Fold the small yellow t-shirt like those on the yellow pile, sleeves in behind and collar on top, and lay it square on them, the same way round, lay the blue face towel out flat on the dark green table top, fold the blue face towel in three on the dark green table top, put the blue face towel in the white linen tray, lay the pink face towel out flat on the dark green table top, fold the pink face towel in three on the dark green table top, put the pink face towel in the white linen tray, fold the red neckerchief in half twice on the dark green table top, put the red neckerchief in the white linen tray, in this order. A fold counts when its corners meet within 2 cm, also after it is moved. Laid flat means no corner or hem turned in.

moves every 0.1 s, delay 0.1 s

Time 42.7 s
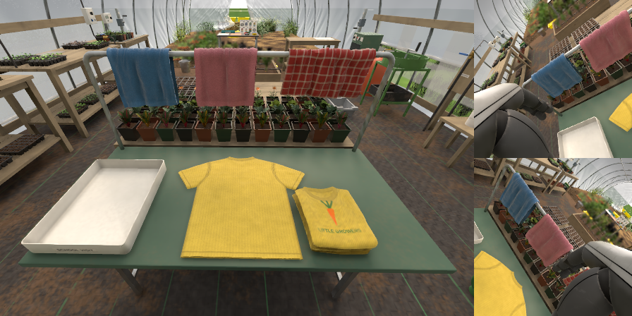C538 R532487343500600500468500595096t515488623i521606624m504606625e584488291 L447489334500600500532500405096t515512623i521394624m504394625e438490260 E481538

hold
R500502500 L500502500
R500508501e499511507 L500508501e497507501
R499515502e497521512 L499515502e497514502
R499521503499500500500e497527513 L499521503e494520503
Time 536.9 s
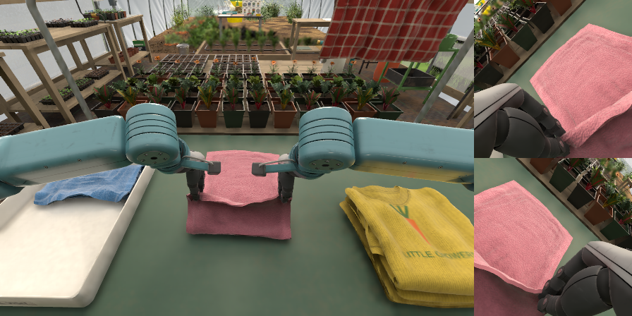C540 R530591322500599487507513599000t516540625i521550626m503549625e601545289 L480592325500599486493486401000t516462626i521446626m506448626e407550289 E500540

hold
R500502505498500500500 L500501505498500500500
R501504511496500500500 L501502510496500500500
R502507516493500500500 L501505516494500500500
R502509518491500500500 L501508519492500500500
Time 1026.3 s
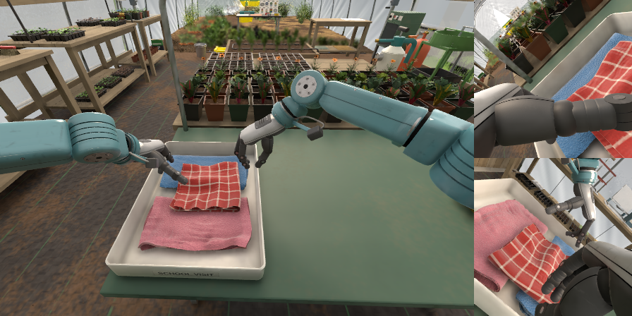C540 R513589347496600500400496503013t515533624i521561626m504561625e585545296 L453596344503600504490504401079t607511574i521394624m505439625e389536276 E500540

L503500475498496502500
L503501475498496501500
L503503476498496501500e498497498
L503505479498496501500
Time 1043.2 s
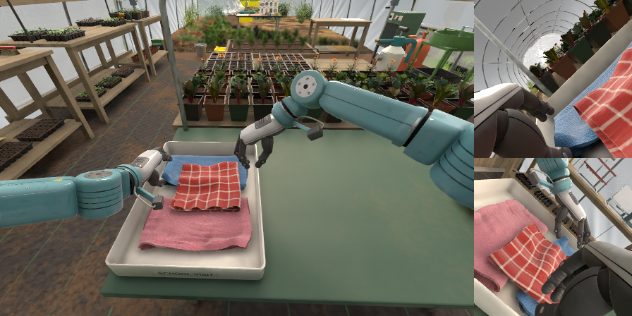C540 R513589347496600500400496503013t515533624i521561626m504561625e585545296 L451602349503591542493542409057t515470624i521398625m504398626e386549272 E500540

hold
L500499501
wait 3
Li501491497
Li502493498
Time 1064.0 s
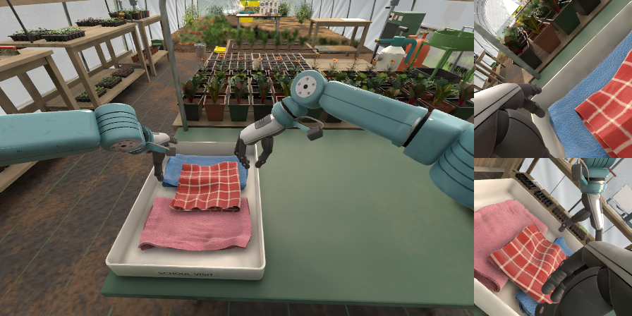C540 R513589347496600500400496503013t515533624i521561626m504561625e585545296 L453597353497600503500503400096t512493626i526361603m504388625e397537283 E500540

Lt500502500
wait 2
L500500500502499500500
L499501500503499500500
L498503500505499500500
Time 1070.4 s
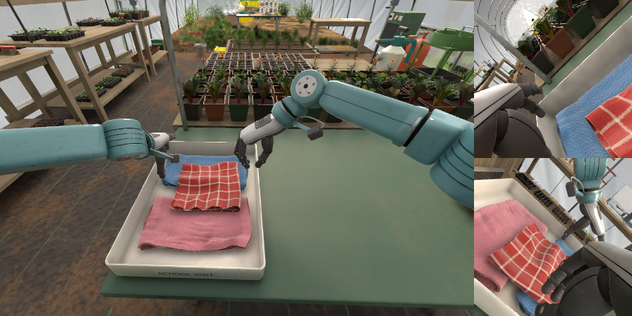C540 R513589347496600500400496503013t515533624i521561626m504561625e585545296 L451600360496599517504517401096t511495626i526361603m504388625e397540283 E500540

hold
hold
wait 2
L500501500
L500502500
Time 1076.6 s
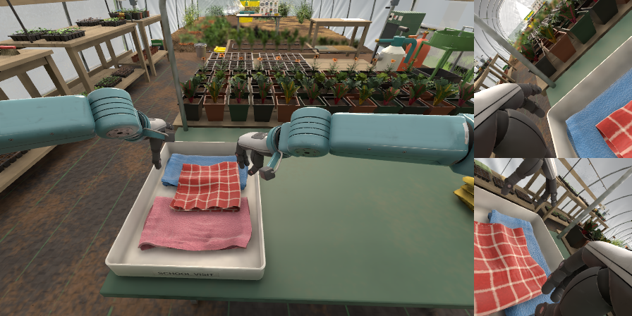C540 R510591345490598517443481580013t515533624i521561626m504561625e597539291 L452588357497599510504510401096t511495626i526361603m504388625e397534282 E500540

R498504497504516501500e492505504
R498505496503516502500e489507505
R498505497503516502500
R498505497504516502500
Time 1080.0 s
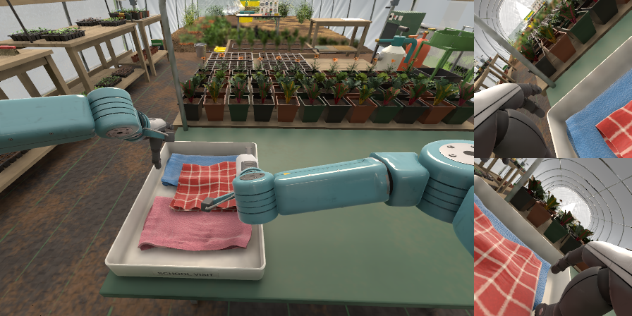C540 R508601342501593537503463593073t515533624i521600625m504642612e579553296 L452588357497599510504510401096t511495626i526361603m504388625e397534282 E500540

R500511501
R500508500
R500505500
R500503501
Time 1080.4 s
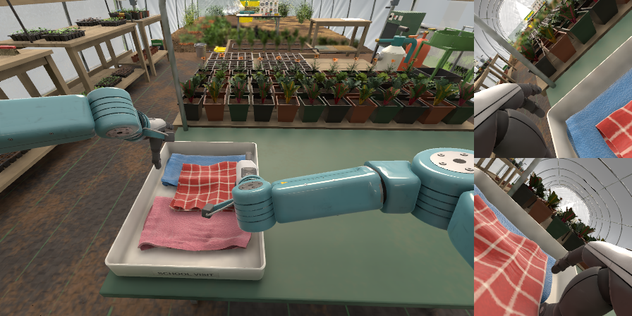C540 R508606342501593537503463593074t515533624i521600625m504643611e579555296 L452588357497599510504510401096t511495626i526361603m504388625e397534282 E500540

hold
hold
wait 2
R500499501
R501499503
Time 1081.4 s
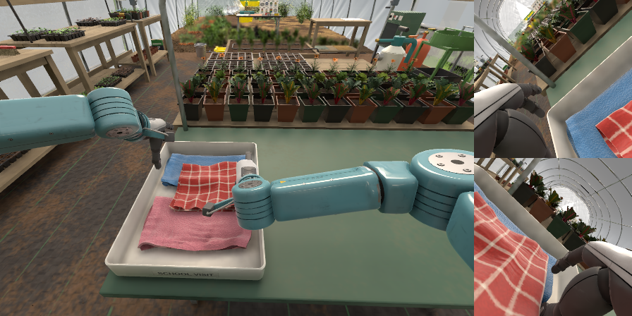C540 R508606344501593537503463593074t515533624i521600625m504643611e579556296 L452588357497599510504510401096t511495626i526361603m504388625e397534282 E500540

R500500503
R500500502
R500500502
Re499496501
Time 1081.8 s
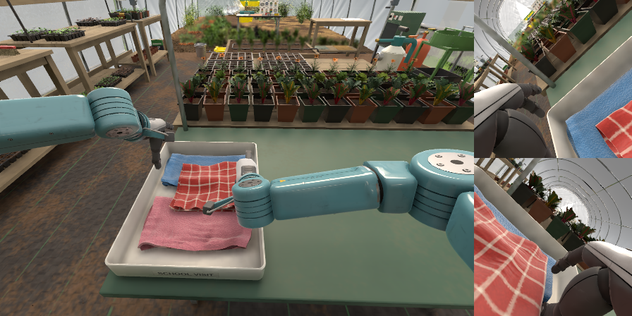C540 R508606345502593538503462593074t515533624i521600625m504643611e578556296 L452588357497599510504510401096t511495626i526361603m504388625e397534282 E500540

hold
hold
hold
R500499499
R500498500
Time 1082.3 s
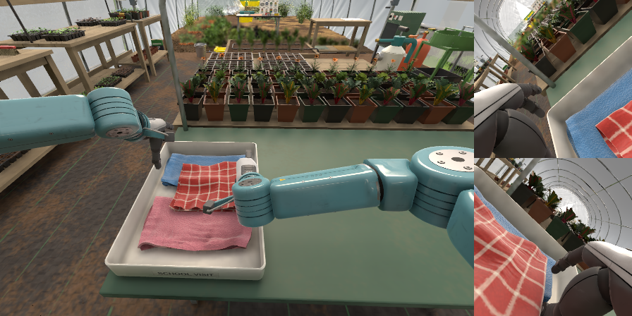C540 R508606345501593538503462593074t515533624i521600625m504643611e578555296 L452588357497599510504510401096t511495626i526361603m504388625e397534282 E500540

R500497501
R500496501501500500500
R500496501
R500495501
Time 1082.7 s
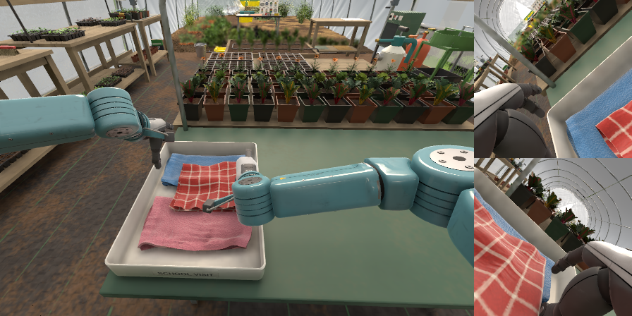C540 R508605345501592538503462592074t515533624i521600625m504643611e578554296 L452588357497599510504510401096t511495626i526361603m504388625e397534282 E500540

R500495502
R500496502
R500497502
R500497503
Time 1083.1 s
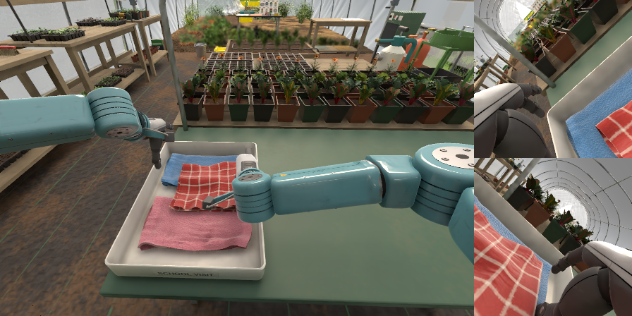C540 R508603346501592539503461592074t515533624i521600625m504643611e578553296 L452588357497599510504510401096t511495626i526361603m504388625e397534282 E500540

R500497504499500500500
R501499504498500500500
R501500504498500500500
R500500504497500500500
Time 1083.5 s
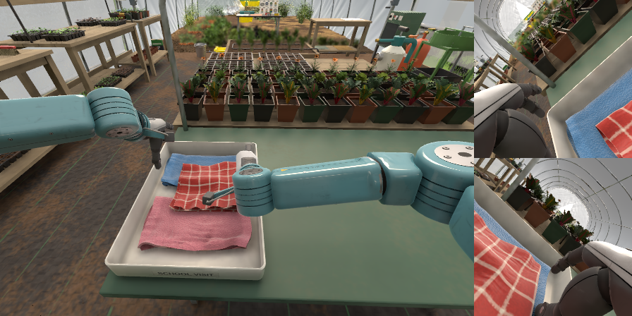C540 R508602347501593537503463593074t515533624i521600625m504643611e579553297 L452588357497599510504510401096t511495626i526361603m504388625e397534282 E500540

R500500503
R500500502499500500500
hold
hold
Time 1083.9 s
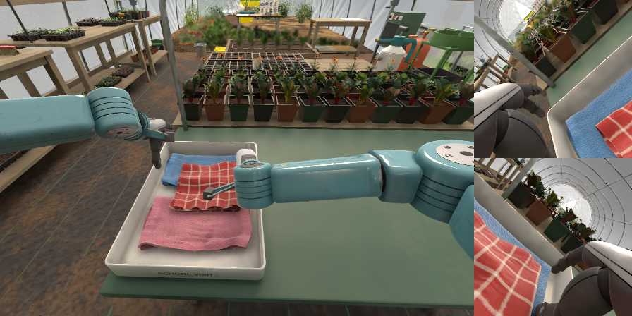C540 R508602349502594535503465594074t515533624i521600625m504643611e579552297 L452588357497599510504510401096t511495626i526361603m504388625e397534282 E500540

hold
R500501500499500500500
R500502501
R500503501498500500500
R500503501
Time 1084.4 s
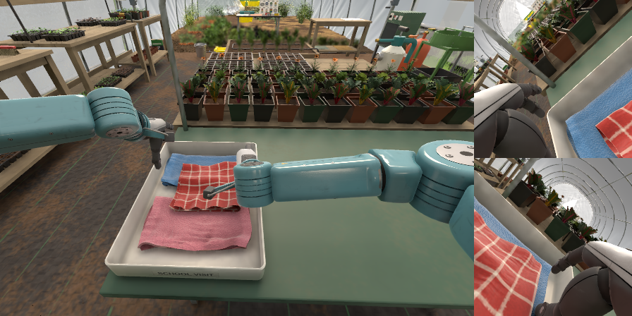C540 R508602349502594534503466594074t515533624i521600625m504643611e578552297 L452588357497599510504510401096t511495626i526361603m504388625e397534282 E500540

R500502502498501501500
R500502502
R500501503499500500500
R500500503
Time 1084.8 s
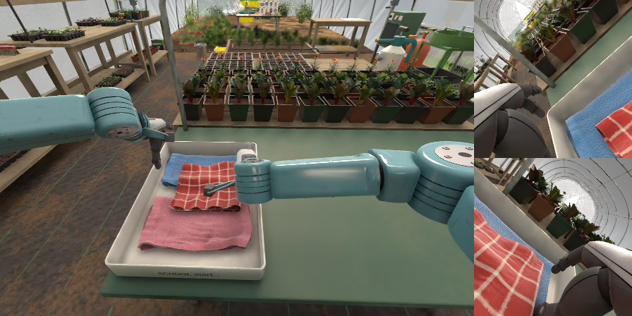C540 R508604349501595531504469595074t515533624i521600625m504643611e578553297 L452588357497599510504510401096t511495626i526361603m504388625e397534282 E500540

R500500504
R500500504
R500500503
R500500503
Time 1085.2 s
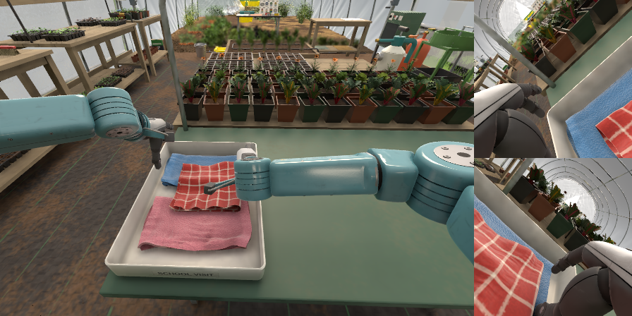C540 R508604351501595531504469595074t515533624i521600625m504643611e578553297 L452588357497599510504510401096t511495626i526361603m504388625e397534282 E500540

R500500503
R500500503
R500500503
hold
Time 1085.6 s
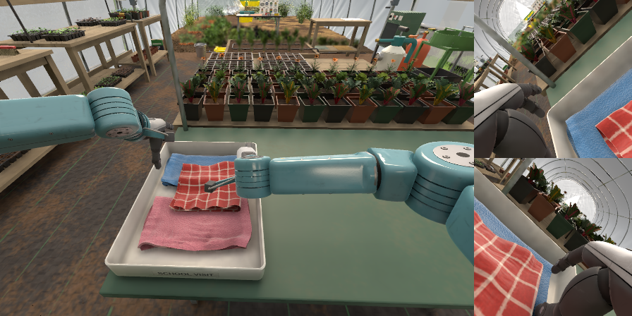C540 R508604352501595531504469595074t515532624i521600625m504643611e578553297 L452588357497599510504510401096t511495626i526361603m504388625e397534282 E500540

hold
hold
R500500501
R500500502499500500500e500496500
R500500502498500500500
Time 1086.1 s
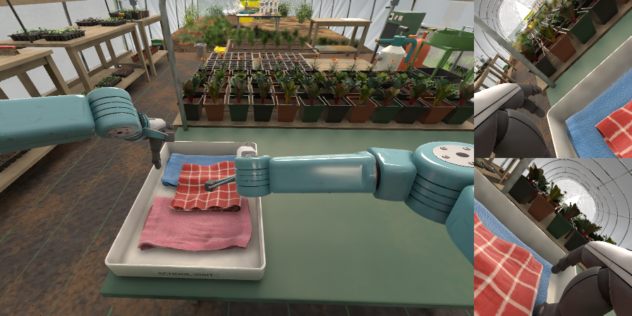C540 R508604353501595530504470595074t515532624i521600625m504643611e578553297 L452588357497599510504510401096t511495626i526361603m504388625e397534282 E500540

R500501502498500501500
R500502502497499501500
R501502502497499500500
R500501502497500500500
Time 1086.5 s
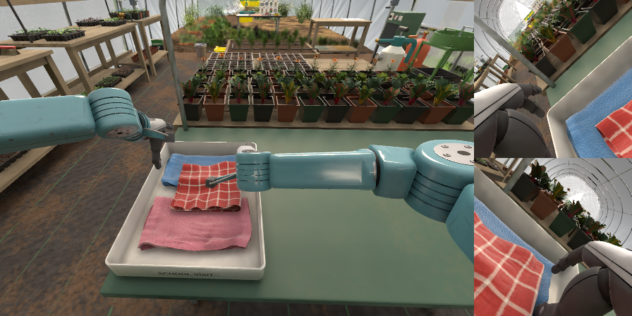C540 R508604354500596527503473596074t515532624i521600625m504643611e577552297 L452588357497599510504510401096t511495626i526361603m504388625e397534282 E500540

R500502501
R500503501498500500500
R500503500497500500500
R500502500
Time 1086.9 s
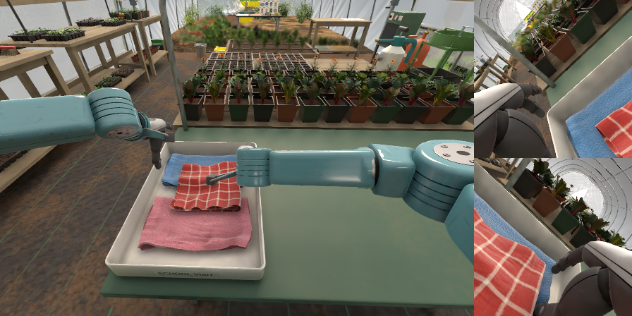C540 R508605354500597523503477597074t515533624i521600625m504643611e577552297 L452588357497599510504510401096t511495626i526361603m504388625e397534282 E500540

R500503500498500500500
hold
R500502501
hold
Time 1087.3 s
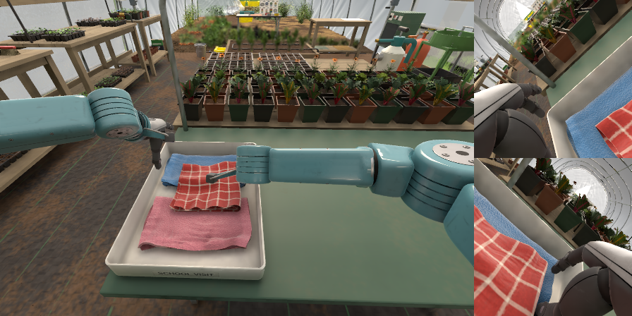C540 R508606354500598521503479598073t515534624i521600625m504643611e577552297 L452588357497599510504510401096t511495626i526361603m504388625e397534282 E500540

hold
hold
R501502499499500500500
hold
R501501498499500500500
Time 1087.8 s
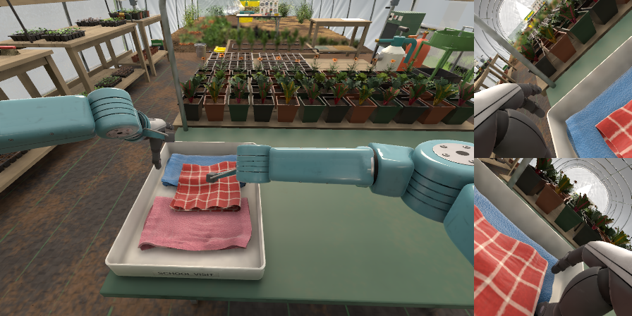C540 R508606354500598520503480598072t515534624i521600625m504643611e577552297 L452588357497599510504510401096t511495626i526361603m504388625e397534282 E500540

R501501497498500499500
R501501497497500499500
R500502497497500500500
R500502498496500500500
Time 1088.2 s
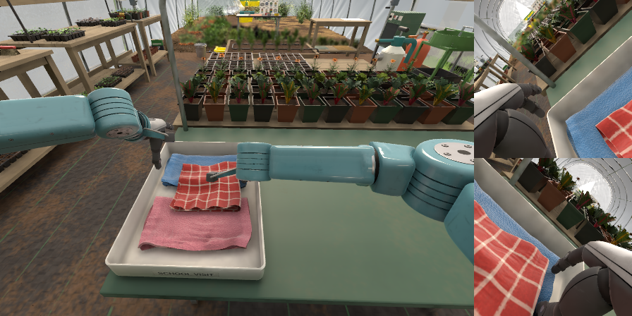C540 R509606353501599517503483598071t516535624i521600625m504643611e577552297 L452588357497599510504510401096t511495626i526361603m504388625e397534282 E500540

R500501500495500500500
R500501501494500500500
R500502501494500500500
R500502501495500500500
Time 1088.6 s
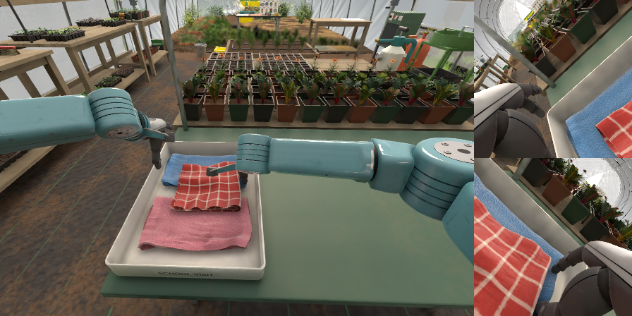C540 R509606352501600509503491600071t516535624i521600625m504643611e576552297 L452588357497599510504510401096t511495626i526361603m504388625e397534282 E500540

R500502501495500501500
R500502500496500500500
R500502500497500500500
hold
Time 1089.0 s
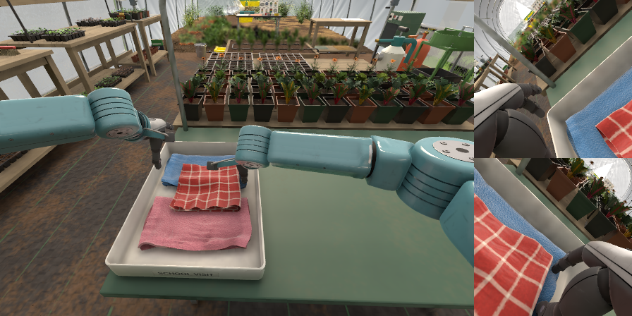C540 R509607352500600503504497600071t516535624i521600625m504643611e576551297 L452588357497599510504510401096t511495626i526361603m504388625e397534282 E500540

R500502500
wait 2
Ri500506499
hold
Ri500507498
Ri500507497
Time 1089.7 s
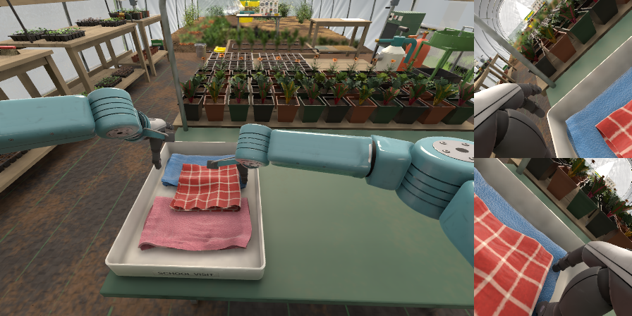C540 R509607352500600502504498600074t516535624i521605624m504643611e575551297 L452588357497599510504510401096t511495626i526361603m504388625e397534282 E500540

hold
hold
hold
hold
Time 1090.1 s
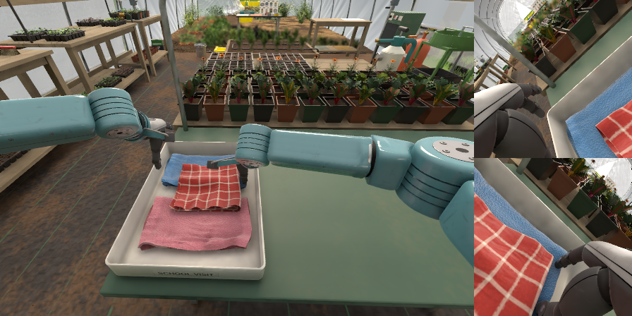C540 R509607352500600502503498600077t516535624i521612622m504643611e575551297 L452588357497599510504510401096t511495626i526361603m504388625e397534282 E500540

hold
R500500500
R500497500e500495501
R500495500e500493501
R500493500
R500492500
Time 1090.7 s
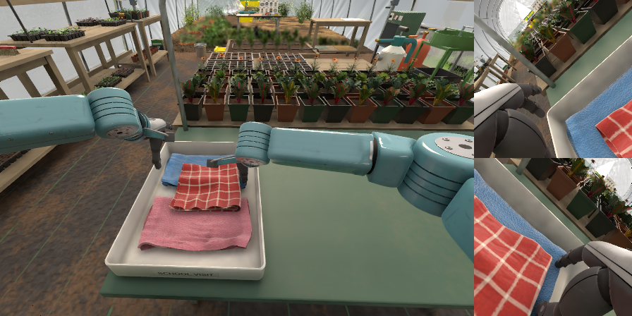C540 R509605352500600502504498600078t515534624i521612621m504643611e575550297 L452588357497599510504510401096t511495626i526361603m504388625e397534282 E500540

R500492500
R500494500
hold
hold
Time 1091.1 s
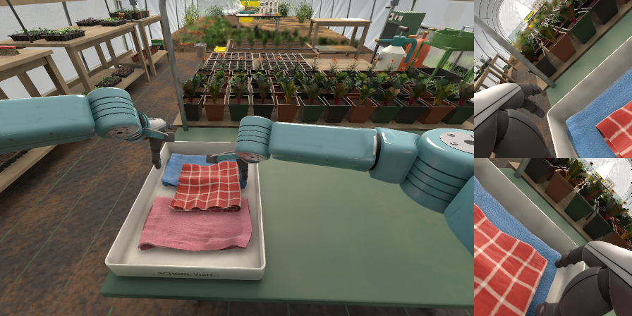C540 R509602352500600502503498600079t515533624i521612621m504643611e576548298 L452588357497599510504510401096t511495626i526361603m504388625e397534282 E500540

R500496500500496500500i500493503m500490506
R500491499500492500500i500482504m500457514
R501487499500488500500i500478503m500454512
R501485499500485500500
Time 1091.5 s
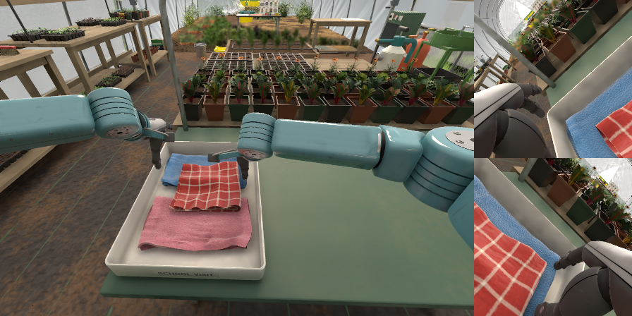C540 R509600352500600502498498600068t515533624i521604624m504628620e577547297 L452588357497599510504510401096t511495626i526361603m504388625e397534282 E500540

R502486499500484500500i500489500m500487501
R502487500500484500500i500488500m500490500
R502488500500484500500i500487500m500488500
R502490500500483500500i500488500m500488500
